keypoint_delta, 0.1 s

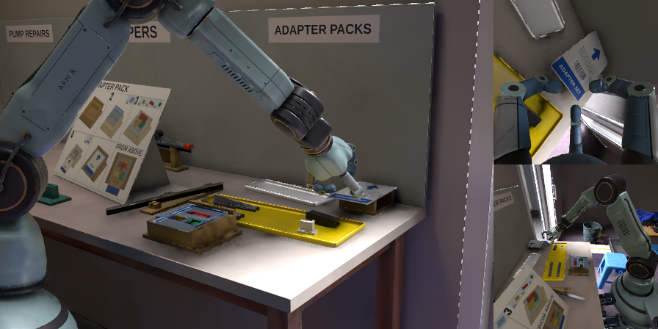R 201 342 1167, 46 71 54, 89 -37 -27, 44, tips 0 -30 132, 26 15 133, -26 15 133. Base. Camera 414, -1 24 97, 100 3 0

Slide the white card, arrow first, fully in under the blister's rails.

R501503500497499501498500502t500500500i501500500m501500500 B500500500
